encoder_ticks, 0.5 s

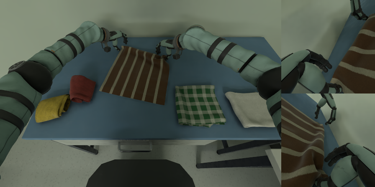R joints 73 43 -61 69 90 -46 7, 675 -111 832, 10 9 -99, 74 66 14, 40, tips 13 13 104, 18 66 105, 4 64 105. L joints 78 30 -57 39 111 -38 -28, 747 100 836, 22 -20 -95, -71 64 -30, 41, tips 13 -12 105, 18 -64 105, 4 -66 105. Torso joints 193. Base. Head 0 48. Camera 169 0 1296, 51 0 -86, 0 -100 0
2884,2532,1353,2829,3071,1520,2132,40,13,13,104,18,66,105,4,64,105,2936,2384,1395,2488,3317,1610,1725,41,13,-12,105,18,-64,105,4,-66,105,193,0,0,2048,2048,2595

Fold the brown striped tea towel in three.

2885,2532,1357,2822,3080,1518,2121,40,13,13,104,18,66,105,4,65,105,2942,2381,1396,2475,3321,1596,1725,41,13,-12,105,18,-65,105,4,-66,105,193,0,0,2048,2048,2593
